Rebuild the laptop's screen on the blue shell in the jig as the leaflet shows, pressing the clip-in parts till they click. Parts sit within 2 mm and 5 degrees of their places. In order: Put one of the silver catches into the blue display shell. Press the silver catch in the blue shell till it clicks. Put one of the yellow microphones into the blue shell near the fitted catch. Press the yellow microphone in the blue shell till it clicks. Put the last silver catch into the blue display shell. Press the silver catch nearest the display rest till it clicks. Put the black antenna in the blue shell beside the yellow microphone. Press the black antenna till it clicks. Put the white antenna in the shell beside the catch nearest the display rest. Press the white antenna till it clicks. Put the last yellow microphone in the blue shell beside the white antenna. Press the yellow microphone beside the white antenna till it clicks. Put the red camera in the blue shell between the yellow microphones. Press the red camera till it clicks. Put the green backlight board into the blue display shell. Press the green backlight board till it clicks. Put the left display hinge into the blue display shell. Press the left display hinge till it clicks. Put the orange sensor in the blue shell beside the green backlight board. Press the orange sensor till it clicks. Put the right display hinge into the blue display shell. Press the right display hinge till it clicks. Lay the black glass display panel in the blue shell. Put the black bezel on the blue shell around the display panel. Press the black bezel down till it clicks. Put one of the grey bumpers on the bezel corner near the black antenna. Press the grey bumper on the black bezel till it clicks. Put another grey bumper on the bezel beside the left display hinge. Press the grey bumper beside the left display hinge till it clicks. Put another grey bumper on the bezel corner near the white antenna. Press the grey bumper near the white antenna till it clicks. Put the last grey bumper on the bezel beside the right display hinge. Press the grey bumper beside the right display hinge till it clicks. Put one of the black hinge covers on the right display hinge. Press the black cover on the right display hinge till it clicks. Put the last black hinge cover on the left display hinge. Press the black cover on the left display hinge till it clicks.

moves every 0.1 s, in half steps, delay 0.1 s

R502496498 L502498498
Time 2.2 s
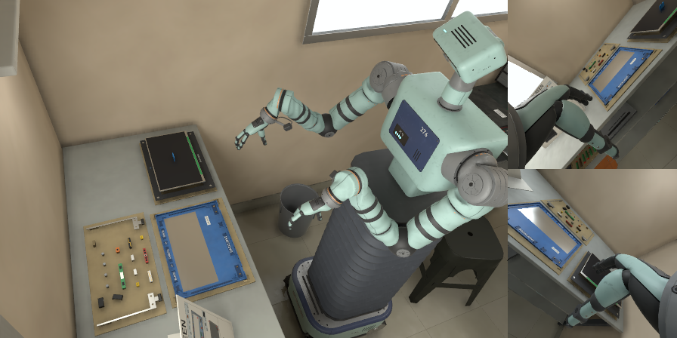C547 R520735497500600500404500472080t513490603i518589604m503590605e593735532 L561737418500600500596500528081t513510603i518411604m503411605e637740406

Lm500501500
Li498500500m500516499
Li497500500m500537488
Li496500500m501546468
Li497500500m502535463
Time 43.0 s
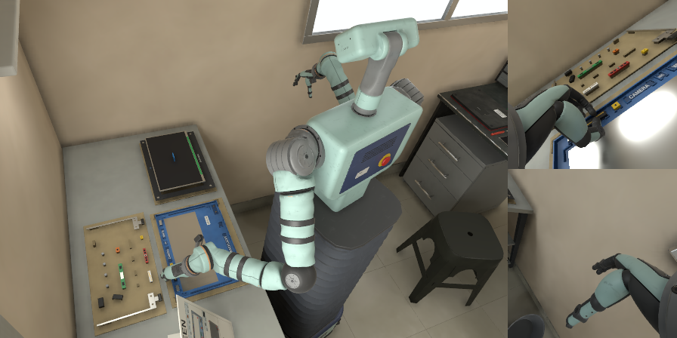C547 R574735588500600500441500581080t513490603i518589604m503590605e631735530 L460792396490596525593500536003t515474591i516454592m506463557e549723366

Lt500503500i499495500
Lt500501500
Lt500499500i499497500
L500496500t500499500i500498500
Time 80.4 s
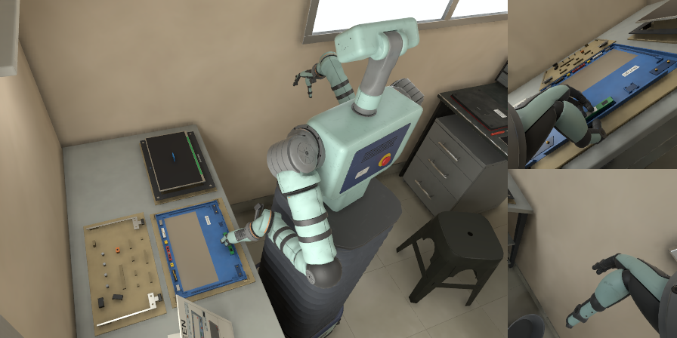C547 R574735588500600500441500581080t513490603i518589604m503590605e631735530 L507792431489596527593500536008t515476591i515446591m505464562e565719368

L500514500i499500501
Li499500502
L503512499
Li499499504
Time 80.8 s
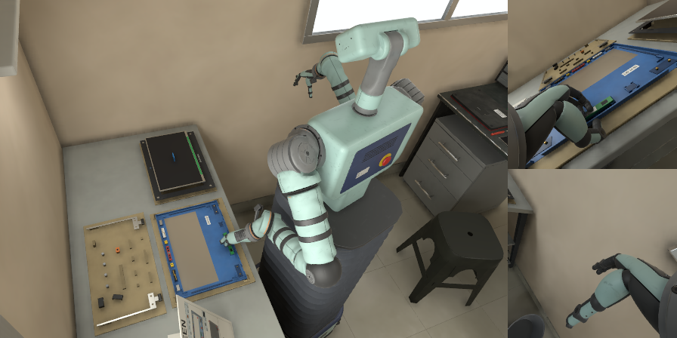C547 R574735588500600500441500581080t513490603i518589604m503590605e631735530 L506793431488596527593501536008t515475591i515446589m505463562e565720368

Li498499504
L503508499i498499505
L503496499
L500482496t499504500i497494504
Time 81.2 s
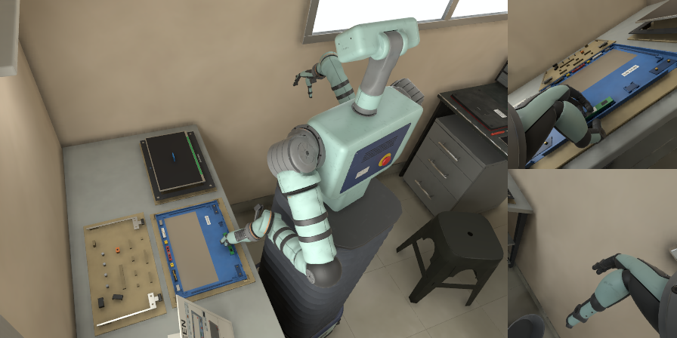C547 R574735588500600500441500581080t513490603i518589604m503590605e631735530 L507792431489596527593501536008t515475591i515446592m505463562e565719368

L481470479499500497500t499509500i497487502
L460462461496500498500t497514501i498485499e475478467
L443474445493500497500t497511500i499490497e458480462
L431490433491500496500t498507500i500496497e448480464
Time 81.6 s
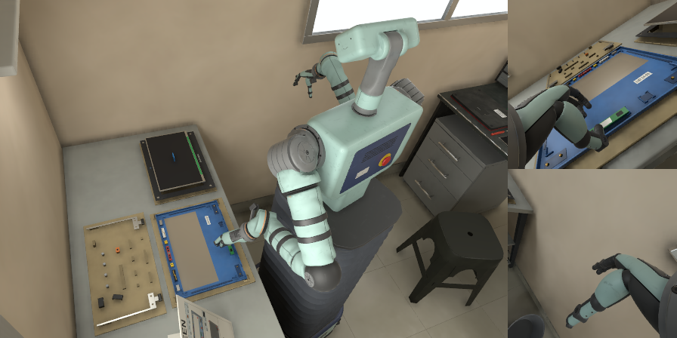C547 R574735588500600500441500581080t513490603i518589604m503590605e631735530 L501787425490596525593500536026t513486591i513432594m505463562e563716364

L428496430491500496500t500503499e443478465
L426496429489500495500t501501500e440476468
L428498430489500495500e440474472
L428496430491498496500e439470474
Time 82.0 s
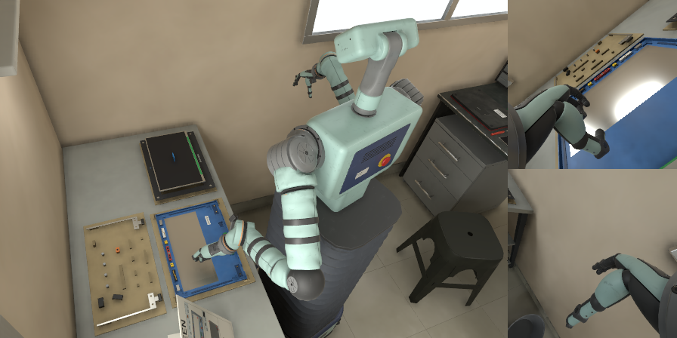C547 R574735588500600500441500581080t513490603i518589604m503590605e631735530 L485786409494598518594499535031t512490591i513431591m505463562e551711356

L428496430488498497500e438470477
L430498430488500497500e439468480
L430496430489500495500e439466485
L430496430489500495500e441470490
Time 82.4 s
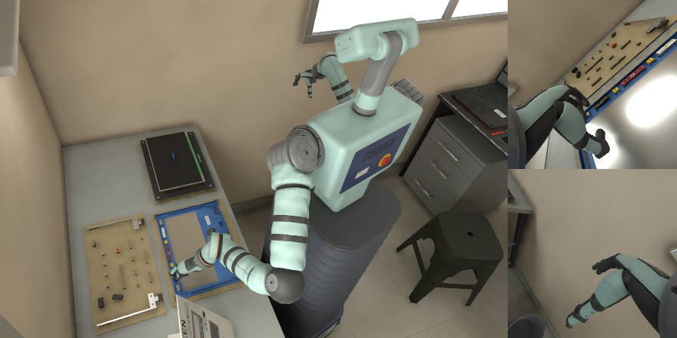C547 R574735588500600500441500581080t513490603i518589604m503590605e631735530 L469786393497599510593499536031t513490591i513431591m505463562e537704351

L431496433490500498500e442468492
L435496435490500498500
L443498445491500496500
L457500458493500497500
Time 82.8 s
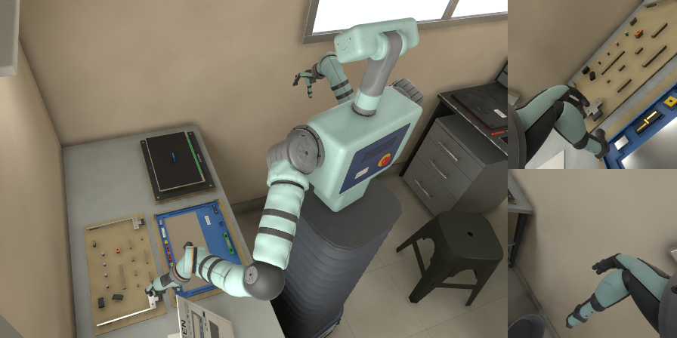C547 R574735588500600500441500581080t513490603i518589604m503590605e631735530 L454786378500600503593499536031t513490591i513431591m505463562e524697349

L473504473
L487508486
hold
L502500501
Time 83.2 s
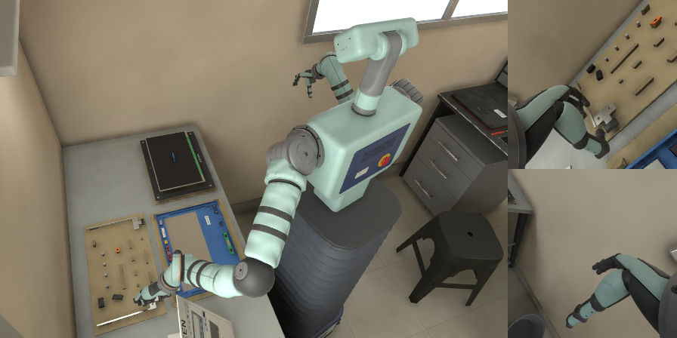C547 R574735588500600500441500581080t513490603i518589604m503590605e631735530 L449788373501600501593498536031t513490591i513431591m505463562e518696350

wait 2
L502496501
hold
L504496502
hold
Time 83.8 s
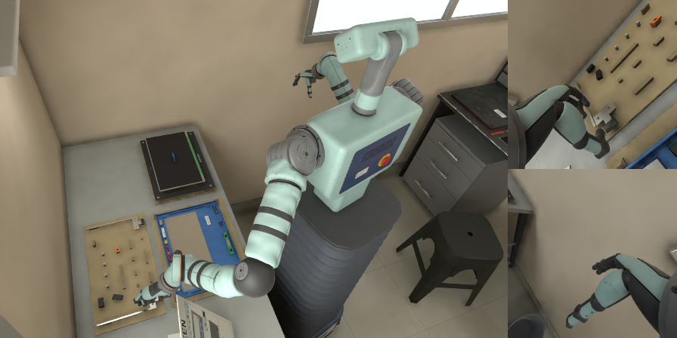C547 R574735588500600500441500581080t513490603i518589604m503590605e631735530 L449788373501600501593499536031t513490591i513431591m505463562e518696350

hold
L502496501
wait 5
L502506505497500501500
L500516509497500503500
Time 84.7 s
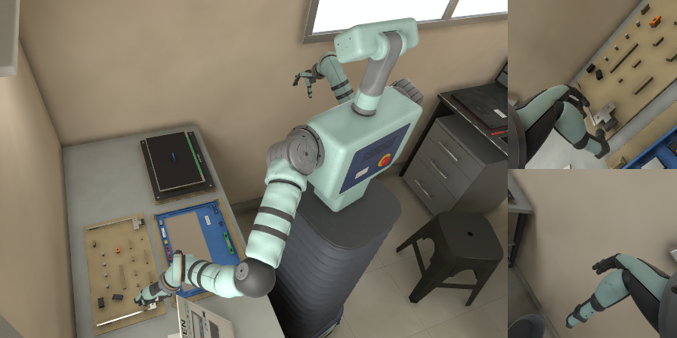C547 R574735588500600500441500581080t513490603i518589604m503590605e631735530 L449788373501600501593499536031t513490591i513431591m505463562e519696350

L501518507
L503516503t500498499i500503500
L502508501t501496499i501505500
L502504501
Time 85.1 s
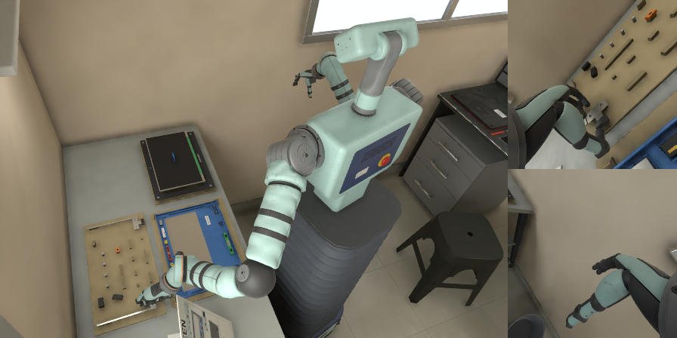C547 R574735588500600500441500581080t513490603i518589604m503590605e631735530 L449793374500600500593500536029t513489591i513432591m505463562e519701352

L502500501t501495500i501505500
Li500505500
Li500505500
Lt500501500i500501500
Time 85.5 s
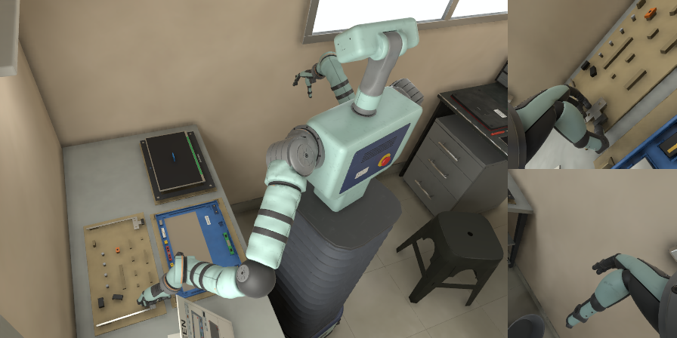C547 R574735588500600500441500581080t513490603i518589604m503590605e631735530 L449793374500600500593500536022t514485591i514438591m505463562e519702352

Lt499498499i500502499m500500499
Lt500495499i501504498m500500497
hold
Lt501494499i501506499m500500497
Lm500500497
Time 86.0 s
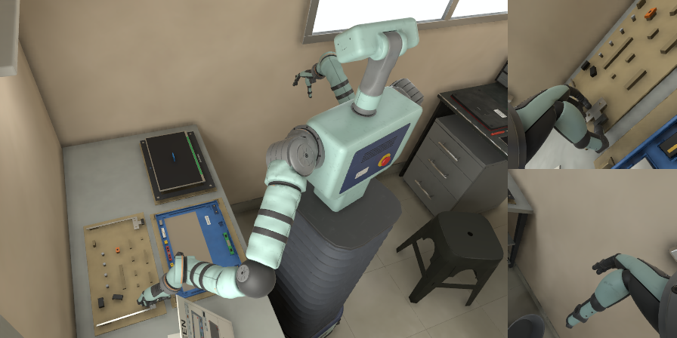C547 R574735588500600500441500581080t513490603i518589604m503590605e631735530 L449793374500600500593500536022t513485590i514438591m505463559e519702352

L502490501500500504500t500494499i501507499
L502480501502500510500m500500497e514494493
L504466502506500516500
L514458504507500518500
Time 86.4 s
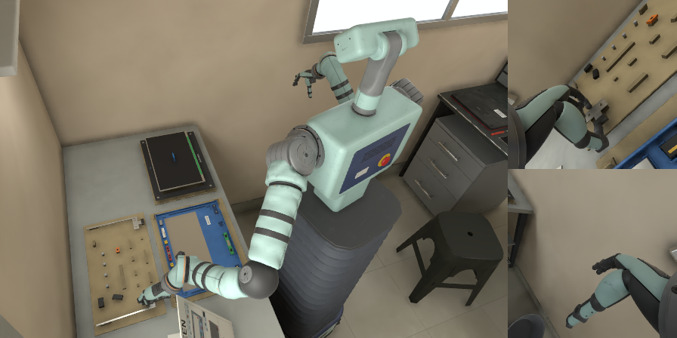C547 R574735588500600500441500581080t513490603i518589604m503590605e631735530 L449791374495600501593504536021t514484590i514438592m505463556e521701351

L547466518506500516500m500500498
L577476533503500512500
L591484542e586512502
L596492546i501507497m500499499e580508506
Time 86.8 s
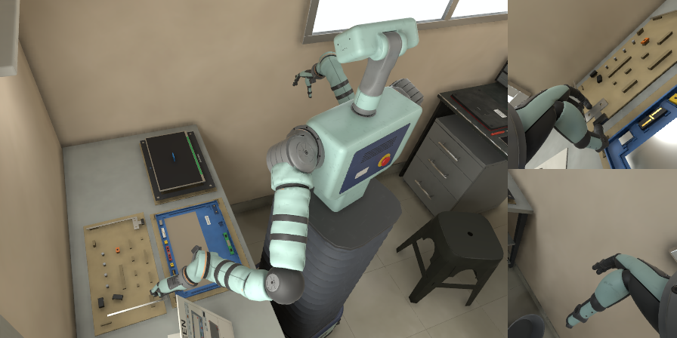C547 R574735588500600500441500581080t513490603i518589604m503590605e631735530 L463784380484599504592513536021t514484590i514438592m505463554e541702350

L598498546e581510513
L598500546e582508518
L596500546e582506522
L596498546e578502525
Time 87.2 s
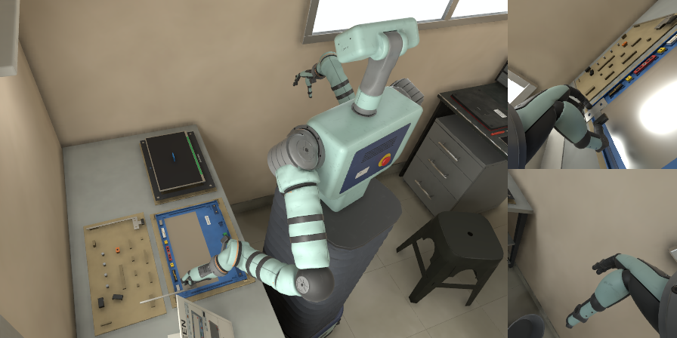C547 R574735588500600500441500581080t513490603i518589604m503590605e631735530 L484784390484599504592513536021t514484590i514438592m505462553e559704354

L595500543e576496526
L592502540e571492528
L583506536e540488513
L572510529e504488495
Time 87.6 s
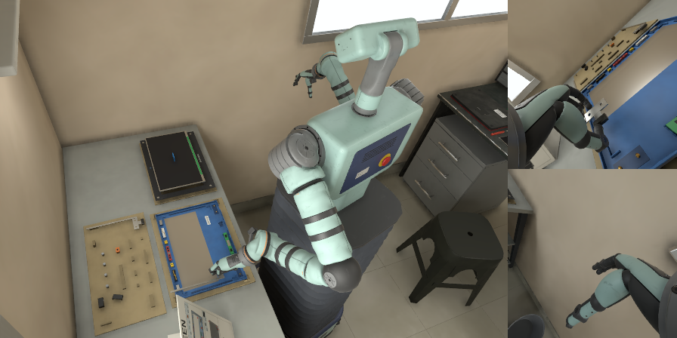C547 R574735588500600500441500581080t513490603i518589604m503590605e631735530 L502785398484599504592513537021t514484590i514438592m505462553e571703358

L559512521e493492491
L545514513e498498499
L529512508e504500502
L519506506e504500502
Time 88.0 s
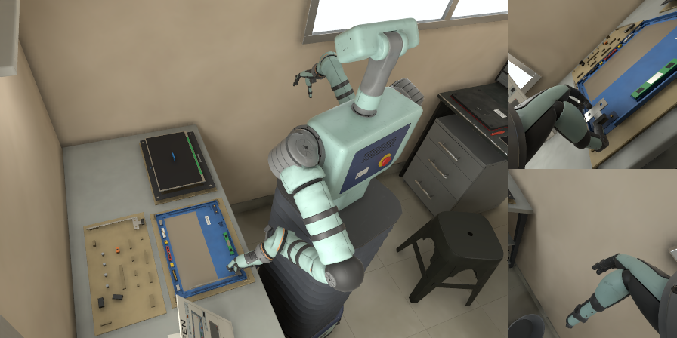C547 R574735588500600500441500581080t513490603i518589604m503590605e631735530 L514788402484599504592513536021t514484590i514438592m505462553e572702358

hold
L502500501
hold
L498498499
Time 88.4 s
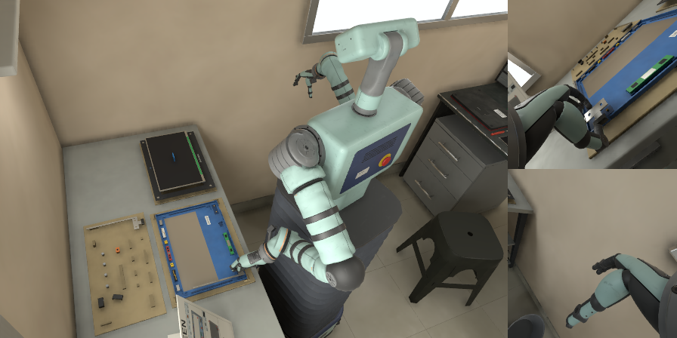C547 R574735588500600500441500581080t513490603i518589604m503590605e631735530 L516789403484599505592513536021t514484590i514438592m505462553e573702359

hold
hold
L498498499
hold
hold
L497498501
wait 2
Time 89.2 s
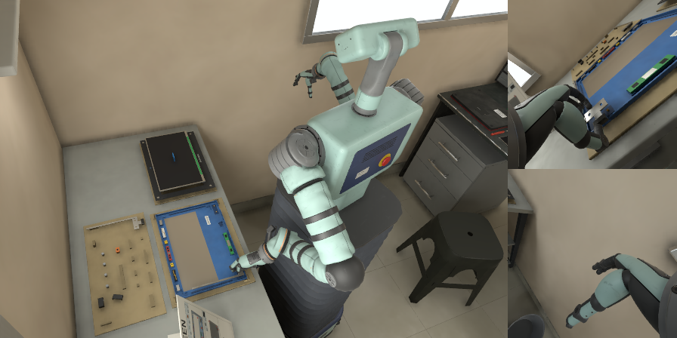C547 R574735588500600500441500581080t513490603i518589604m503590605e631735530 L516789403484599505592513536021t514484590i514438592m505462553e573702358

hold
L500506500501500494500
L502514501503500488500
L501510503502500490500
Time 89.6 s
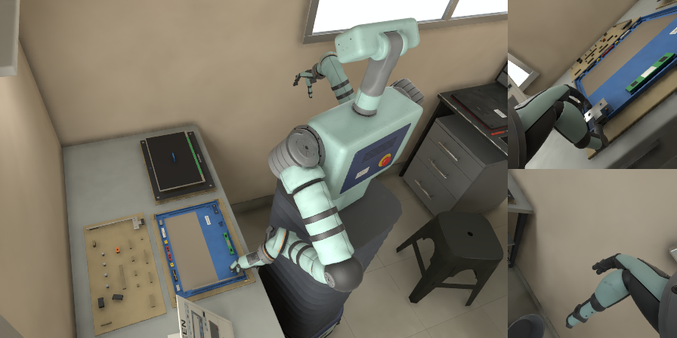C547 R574735588500600500441500581080t513490603i518589604m503590605e631735530 L516791403489599506593508536021t514484590i514438592m505462553e571703358

L499504502
hold
hold
hold
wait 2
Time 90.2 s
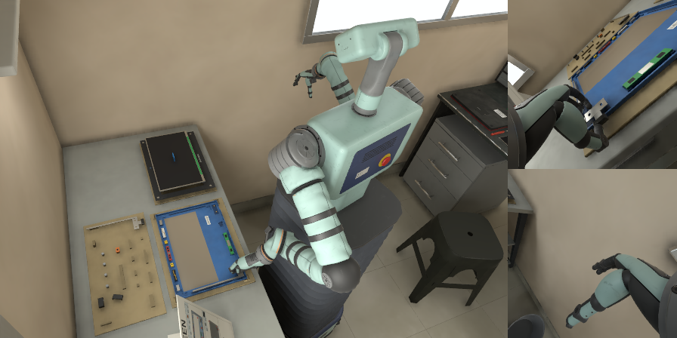C547 R574735588500600500441500581080t513490603i518589604m503590605e631735530 L516792403491599506593507537021t514484590i514438592m505462553e571703358

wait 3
L500500500501500503500
L502504501
L502506501t500497500i500506498
L499504502t500499500i500502499
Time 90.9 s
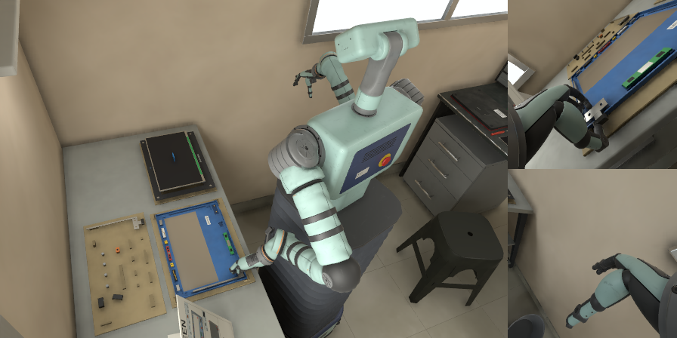C547 R574735588500600500441500581080t513490603i518589604m503590605e631735530 L517793403489599506593508536021t514484590i514438592m505462553e571704359

L497502501t500501500i500499500
Lt500502500
L500498500t500502500i500498500
Lt499503500i500497500
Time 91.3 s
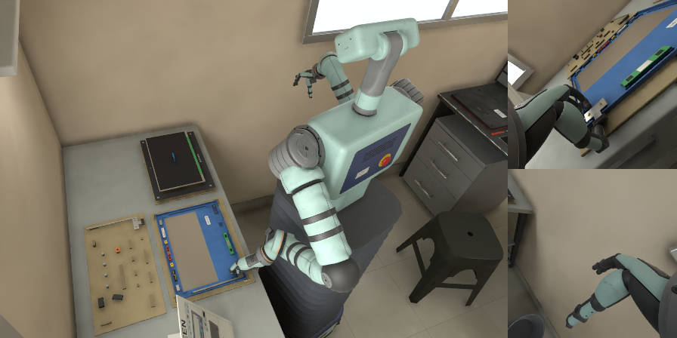C547 R574735588500600500441500581080t513490603i518589604m503590605e631735530 L516793403489599506593508537023t514485591i514437592m505462553e571704359

Lt499503500i500496500m500501502
Lm500501505
L500496500t500501500
L500490500
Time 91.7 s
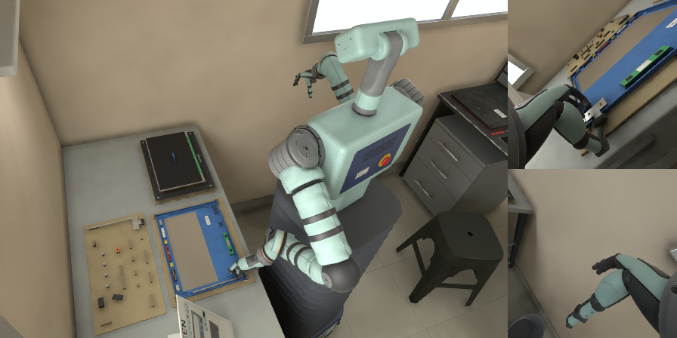C547 R574735588500600500441500581080t513490603i518589604m503590605e631735530 L517793403489599506593508537028t513489591i514433592m505463557e571704359

L501484503499502497500m500500503
L509488508492500488500i499500499m500500503
L517498512486500481500m500500503
L511506509491500485500m500500502
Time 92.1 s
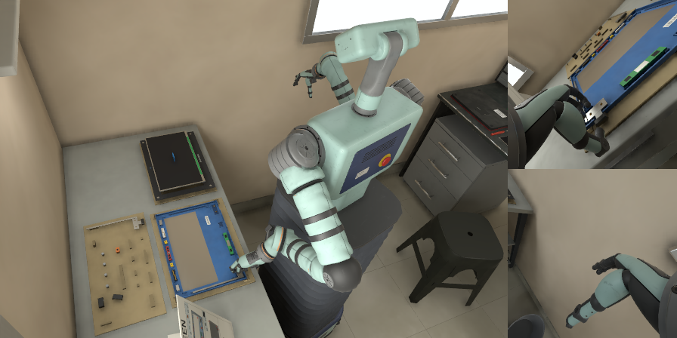C547 R574735588500600500441500581080t513490603i518589604m503590605e631735530 L519792404497600501593502536028t513489591i513433591m505463560e572705360

L503512503m500500502
L500514500
L500516500e488510502
L500520500
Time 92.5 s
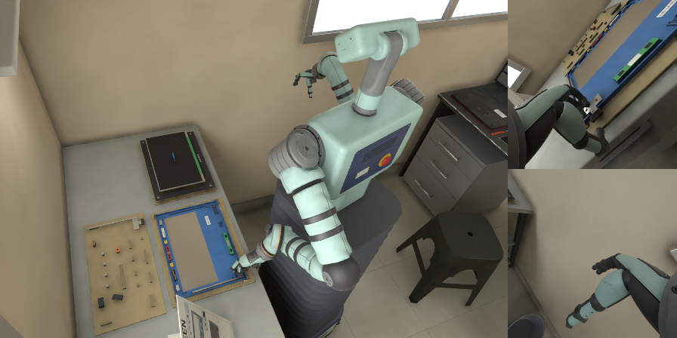C547 R574735588500600500441500581080t513490603i518589604m503590605e631735530 L519793405499600500593501536028t513489591i513433589m505464562e572706361

L499520502i499499504
L501518503
Li499498507
hold
